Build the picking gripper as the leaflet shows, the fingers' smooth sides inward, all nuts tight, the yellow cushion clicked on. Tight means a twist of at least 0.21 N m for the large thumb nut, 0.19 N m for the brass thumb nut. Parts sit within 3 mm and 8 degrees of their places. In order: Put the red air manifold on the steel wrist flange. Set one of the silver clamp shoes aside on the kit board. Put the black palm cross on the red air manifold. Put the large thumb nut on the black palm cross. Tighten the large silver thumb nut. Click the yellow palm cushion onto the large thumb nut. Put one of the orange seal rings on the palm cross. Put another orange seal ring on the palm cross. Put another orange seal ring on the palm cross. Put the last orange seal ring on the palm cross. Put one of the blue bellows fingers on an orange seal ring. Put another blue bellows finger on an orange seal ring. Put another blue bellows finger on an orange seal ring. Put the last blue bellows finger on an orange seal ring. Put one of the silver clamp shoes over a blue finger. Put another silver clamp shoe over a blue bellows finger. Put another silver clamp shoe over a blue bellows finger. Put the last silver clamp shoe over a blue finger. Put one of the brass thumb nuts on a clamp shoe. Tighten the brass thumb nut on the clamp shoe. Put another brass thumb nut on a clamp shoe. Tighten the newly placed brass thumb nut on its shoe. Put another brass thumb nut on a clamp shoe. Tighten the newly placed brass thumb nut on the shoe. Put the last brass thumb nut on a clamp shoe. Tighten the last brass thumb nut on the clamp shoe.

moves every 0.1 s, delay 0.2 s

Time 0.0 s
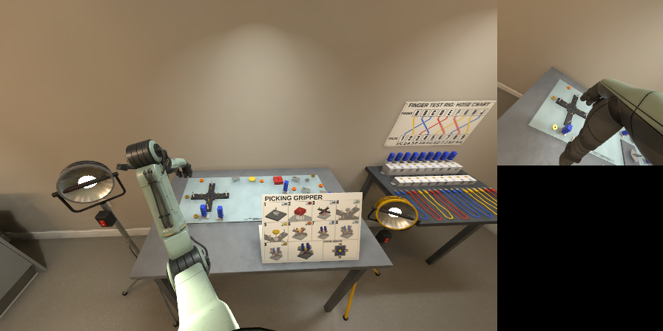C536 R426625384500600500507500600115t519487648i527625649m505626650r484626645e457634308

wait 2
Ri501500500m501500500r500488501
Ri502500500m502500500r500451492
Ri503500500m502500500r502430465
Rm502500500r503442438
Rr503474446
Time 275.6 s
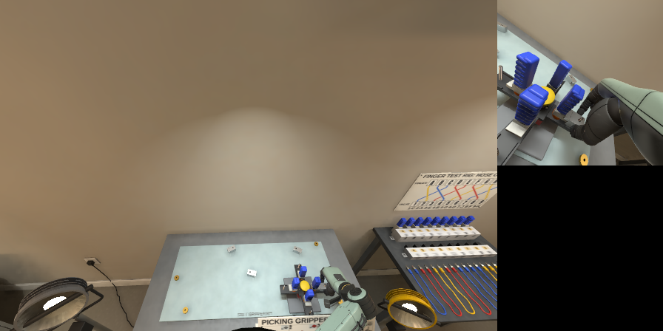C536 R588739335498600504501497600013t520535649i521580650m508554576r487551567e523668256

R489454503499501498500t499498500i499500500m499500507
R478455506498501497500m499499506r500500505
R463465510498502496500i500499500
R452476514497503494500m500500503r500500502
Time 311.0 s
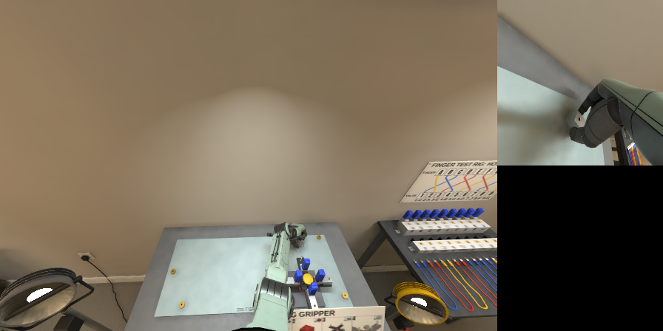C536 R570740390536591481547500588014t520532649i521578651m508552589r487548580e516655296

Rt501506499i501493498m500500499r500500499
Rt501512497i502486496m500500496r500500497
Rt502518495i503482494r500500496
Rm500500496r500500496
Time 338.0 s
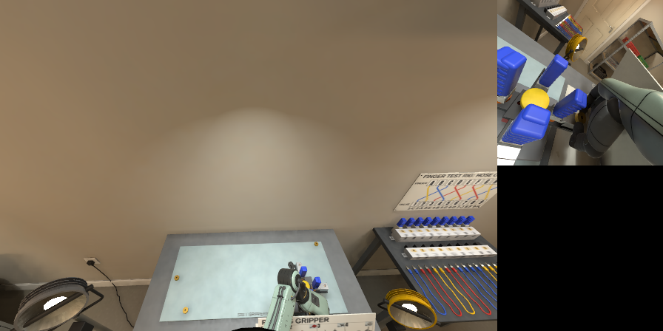C536 R566740309497599487597500475010t522535629i524575631m508553581r487550571e501672243

Rt489501500i511498500m500500503r500499503
Rt486504500i512495500
Rt490505500i508495500m500500502r500500502
Rt496505500i502495500
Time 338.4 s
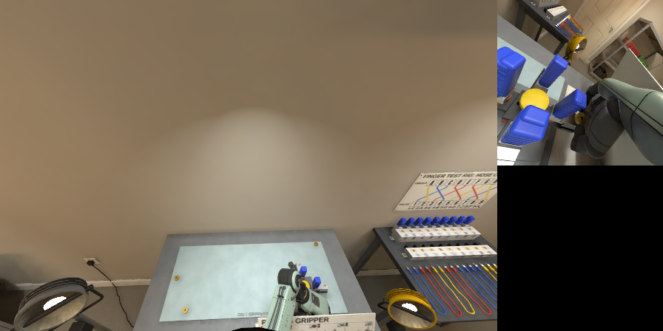C536 R566740309497599487597500475014t516532629i530578631m508553585r487549575e500672243

Rt502506499i498494499m500500501r500500501
Rt504506499i496494499r500500501
Rt505504499m500501501
Ri497498499r500500501
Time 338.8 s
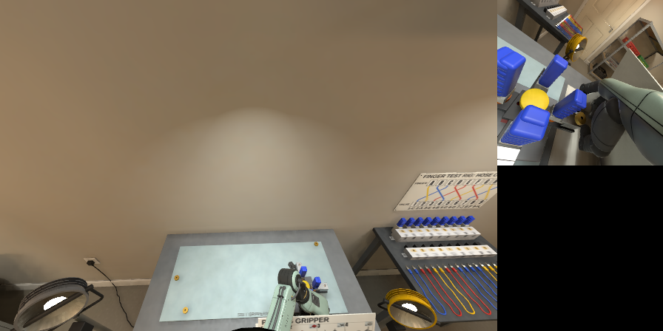C536 R566740309497599487597500475004t508539629i537571630m508553587r487549577e501672243

Rt506502499i497498499m500500501
R500500501t507501499i496499499
Rt508501499i495499499
Rt508501498i494499498
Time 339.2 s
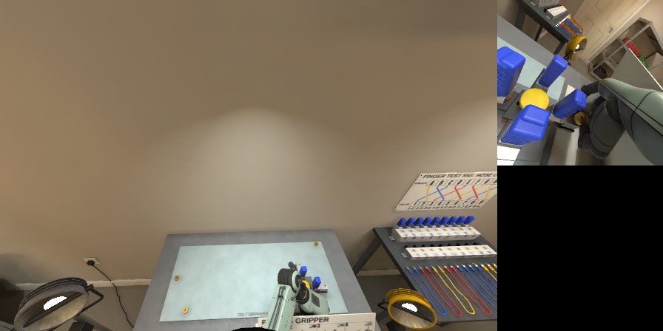C536 R566740309497599487597500475004t510539629i534570631m508554588r487549578e501672243

Rt509502498i494499498
Rt508502499i495498498m500500501
Rt507502499
Rt503498500i498501500r500500501
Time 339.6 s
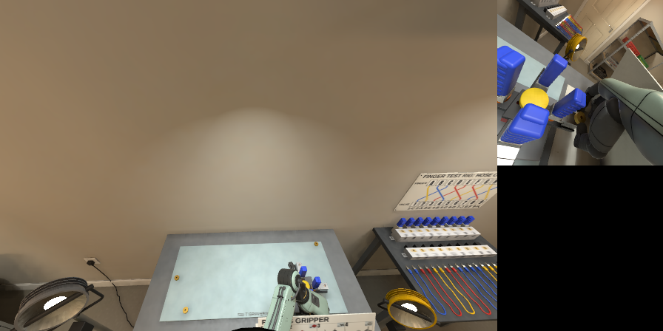C536 R566740309497599487597500475007t517537629i527574631m508553588r487549578e501672243

Rt502497500i499504500
Rt501496500i500504500
Rt497498500i504503500
Rt491500500i509499500
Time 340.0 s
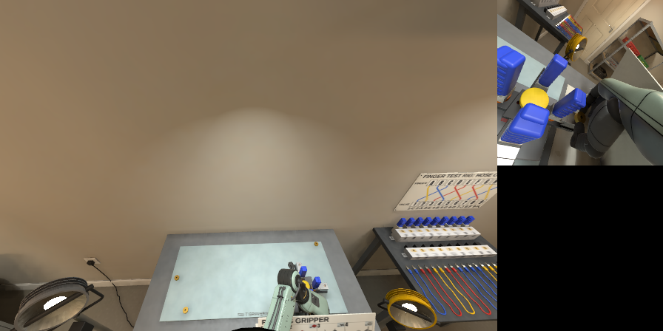C536 R566740309497599487597500475011t521534629i524576631m508553589r487549579e501672243

Rt487503500i513496500
Rt488504500i510495500
Rt495505499i505494499
Rt500506499i499494498
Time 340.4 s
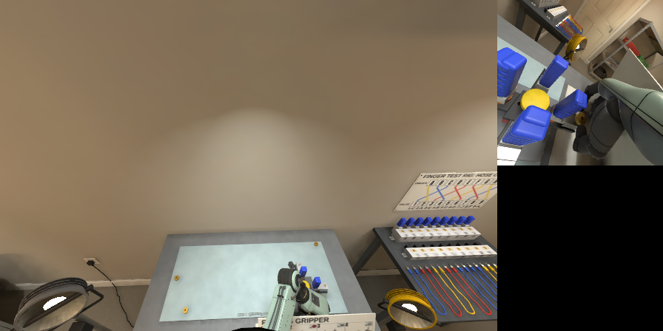C536 R566740309497599487597500475013t513533629i533577631m508553589r487549579e501672243

Rt504507499i496493498
Rt505505500
Rt505503500
Rt505502499i497498499
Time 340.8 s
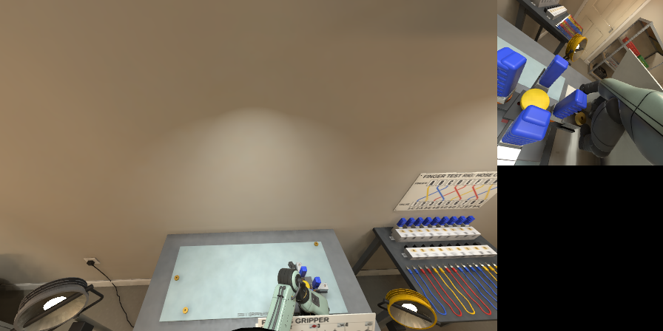C536 R566740309497599487597500475003t508539629i536569630m508553589r487549579e501672243

Rt506502499i496499499
Rt507501499i494499499
Rt508501499i494499499
Rt509502498i494499498
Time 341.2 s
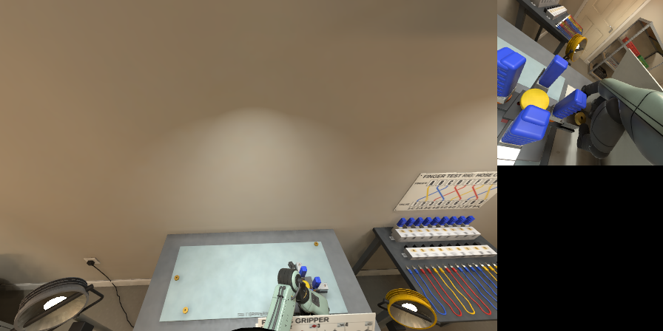C536 R566740309497599487597500475005t511538629i533571631m508553589r487549579e501672243

Rt508502498i495498498
Rt507502498i496497498
Rt504498500i498500500
Rt502497500i499503500
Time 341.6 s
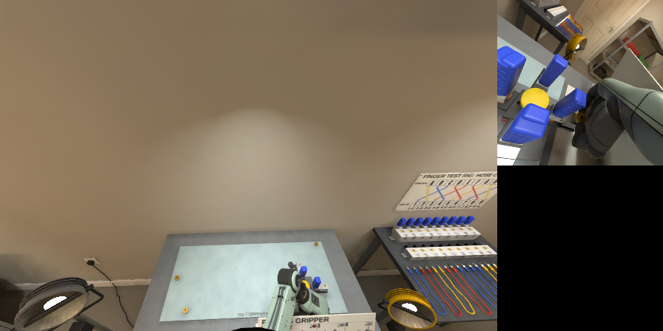C536 R566740309497599487597500475008t519537629i525574631m508553589r487549579e501672243

Rt502496500i500505500
Rt499498500i502504500
Rt493500500i507501500
Rt487502500i511497500
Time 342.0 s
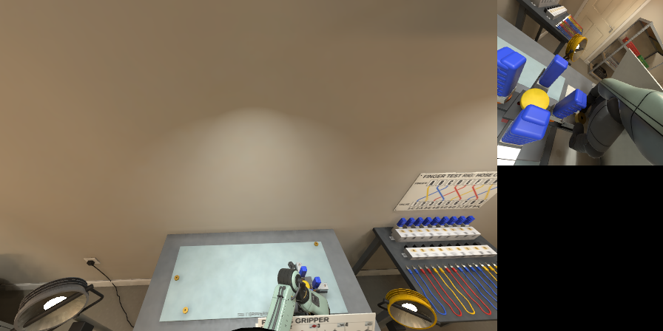C536 R566740309497599487597500475014t522533629i524578631m508553589r487549579e501672243

Rt487504500i512494500
Rt492504500i507494500
Rt498505500i501494499
Rt503506499i497494498
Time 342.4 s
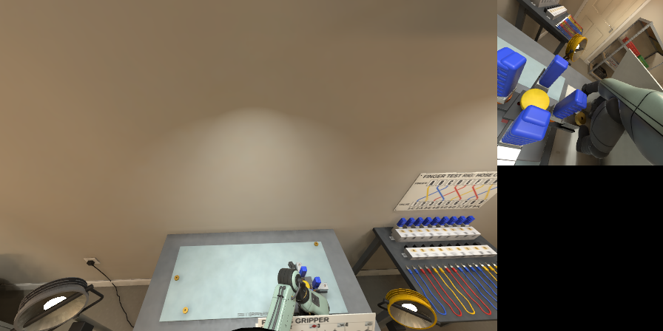C536 R566740309497599487597500475010t509535629i537575631m508553589r487549579e501672243

Rt504506499i496494498
Rt504504499
Rt504502499i497498499
Rt505502499i496499499
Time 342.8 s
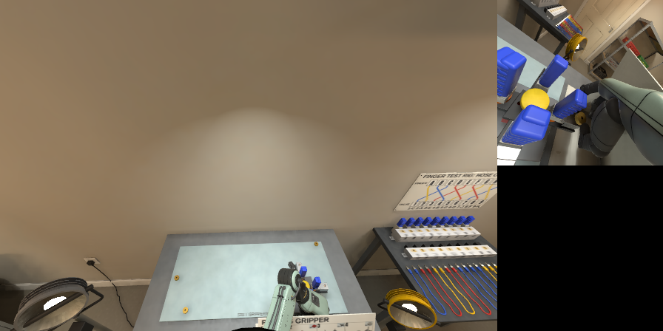C536 R566740309497599487597500475002t509540629i536569630m508553589r487549579e501672243

Rt507501499i495499499
Rt508501499i495499499
Rt508501499i494499499
Rt508502498i495498498
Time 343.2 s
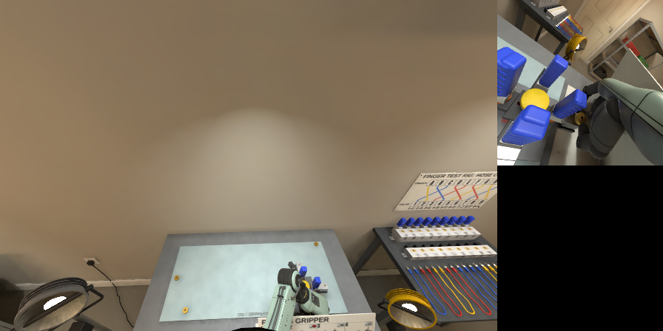C536 R566740309497599487597500475006t513538629i532571631m508553589r487549579e501672243

Rt507502498i495498498
Rt506502498
Rt503498500i499502500
Rt502496500i500505500
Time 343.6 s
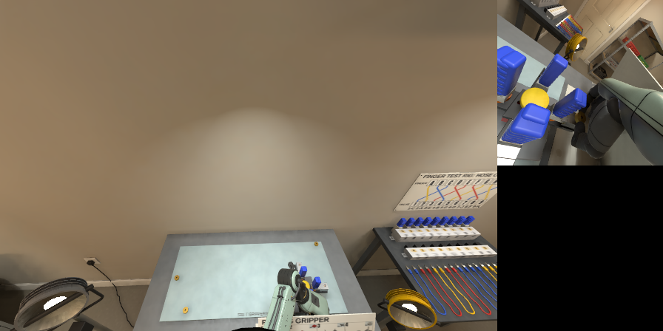C536 R566740309497599487597500475008t521537629i525574631m508553589r487549579e501672243

Rt500496500i501504500
Rt495498500i505502500
Rt489501500i510498500
Rt486503500i512495500
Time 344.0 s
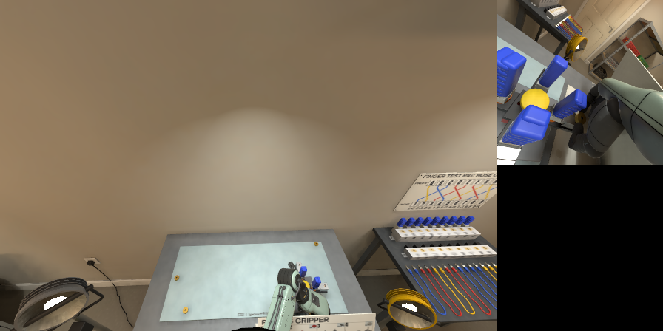C536 R566740309497599487597500475014t522532629i525578631m508553589r487549579e501672243

Rt489505500i508494500
Rt495505500i503495499
Rt502506500i499494499
Rt505506499i497494498
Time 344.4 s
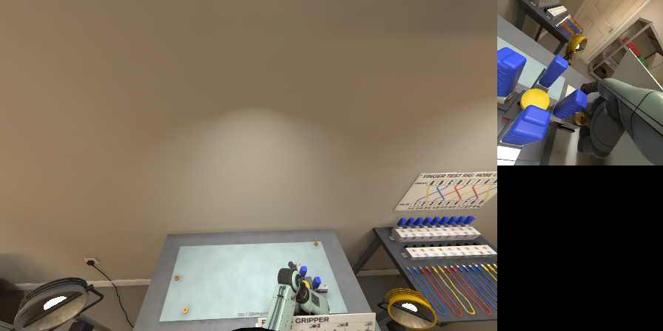C536 R566740309497599487597500475008t507536629i538573631m508553589r487549579e501672243

Rt505504499i497496499
Ri497498499
Rt505502499i497499499
Rt506501499i496499499
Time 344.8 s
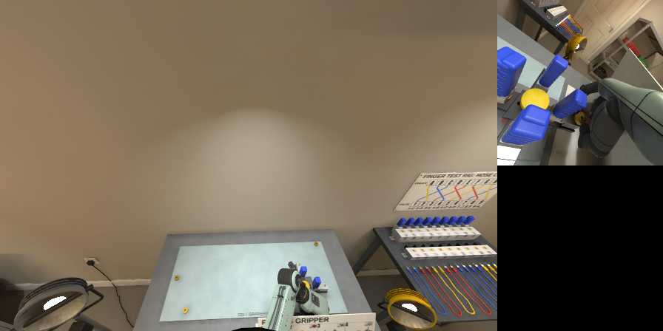C536 R566740309497599487597500475002t510540629i536569630m508553589r487549579e501672243

Rt507501499i495500499
Rt508501499i494499499
Rt508501499i494499499
Rt508502498i495498498
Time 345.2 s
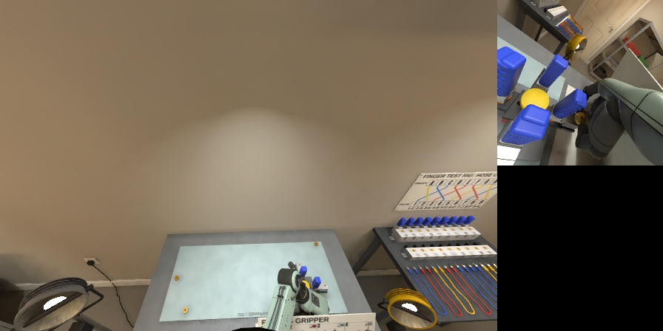C536 R566740309497599487597500475006t514538629i531572631m508553589r487549579e501672243

hold
Rt503498500i498501500
Rt502497500i499504500
Rt502496500i500505500
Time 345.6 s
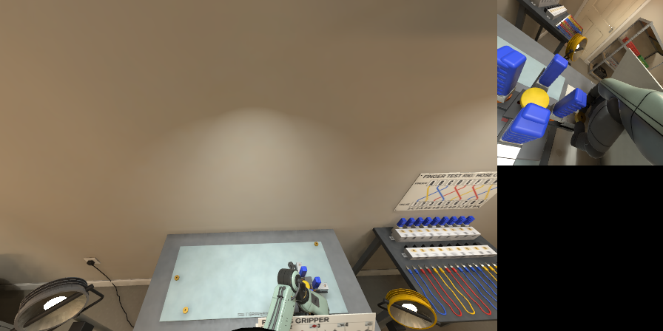C536 R566740309497599487597500475008t521536629i525574631m508553589r487549579e501672243

Rt498498500i503503500
Rt492500500i508500500
Rt487502500i512496500
Rt487504500i511495500
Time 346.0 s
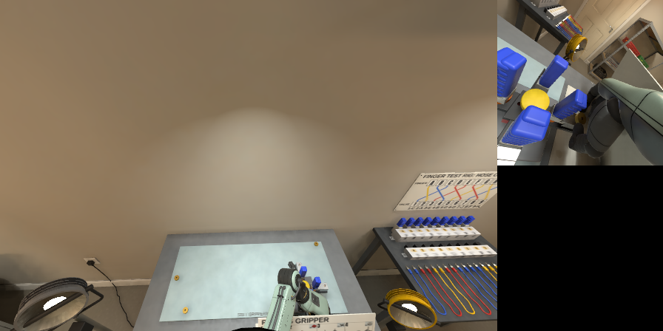C536 R566740309497599487597500475014t521533629i526579631m508553589r487549579e501672243

Rt493505499i506495499
Rt499506500i500494499
Rt504506499i497493498
Rt504506500i496494499
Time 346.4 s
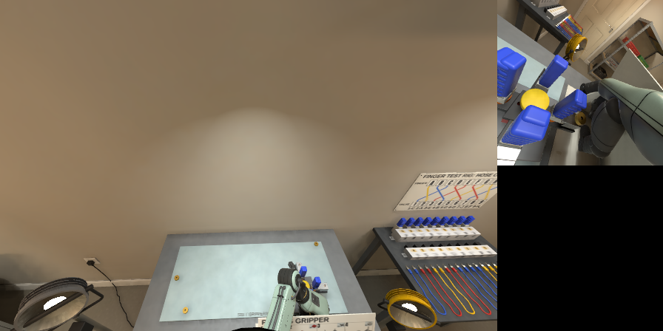C536 R566740309497599487597500475007t507537629i538573631m508553589r487549579e501672243

Rt504503499i497497499
Rt504502499i497499499
Rt505501499i496499499
Rt507501499i495500499
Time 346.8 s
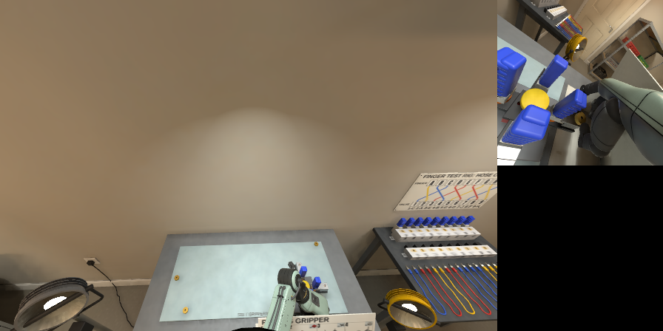C536 R566740309497599487597500475002t510540629i535569630m508553589r487549579e501672243

Rt508501499i495500499
Rt508501499i494499499
Rt508501499i495498499
Rt507502498i495498498
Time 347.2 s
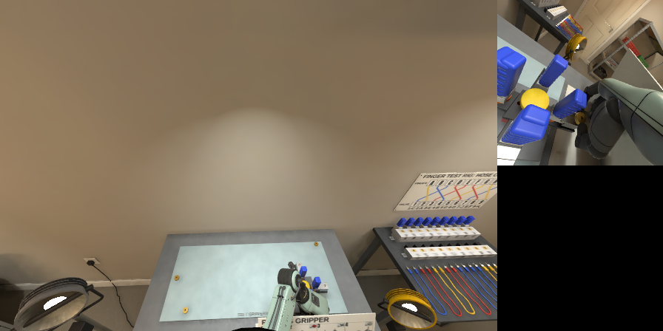C536 R566740309497599487597500475006t515537629i530572631m508553589r487549579e501672243

hold
Rt503498499i499503499
Rt502496500i500505500
Rt500496500i502504500
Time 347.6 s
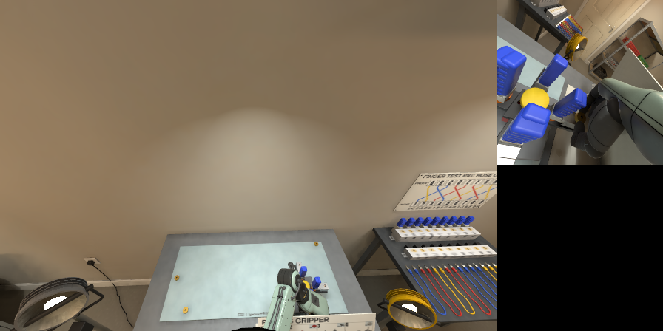C536 R566740309497599487597500475008t521536629i524574631m508553589r487549579e501672243

Rt494498500i506502500
Rt488501500i511498500
Rt486504500i512495500
Rt491505500i508494500
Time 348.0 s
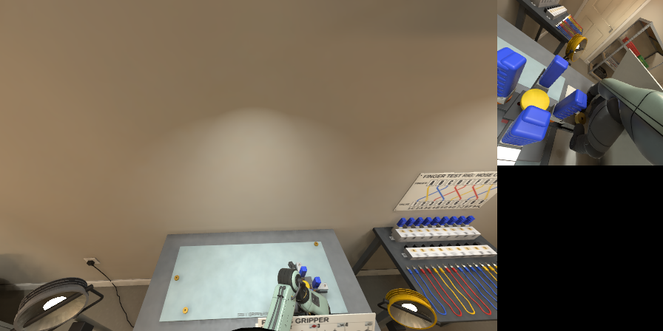C536 R566740309497599487597500475015t518532629i528578631m508553589r487549579e500672243

Rt497505500i502494500
Rt502506500i498494499
Rt504506499i496494498
Rt505504500i497496499
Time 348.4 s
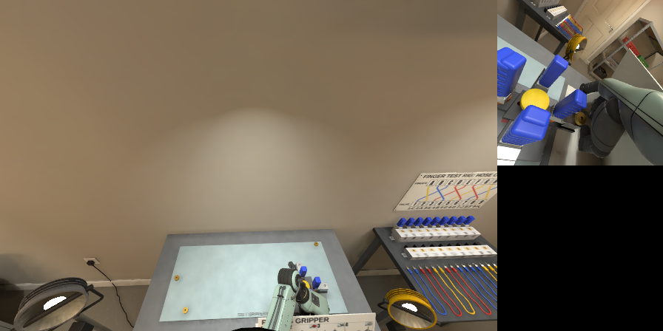C536 R566740309497599487597500475005t508538629i538571631m508553589r487549579e501672243

Rt504502499i497498499
Rt505501499i497499499
Rt506501499i496500499
Rt507501499i495500499
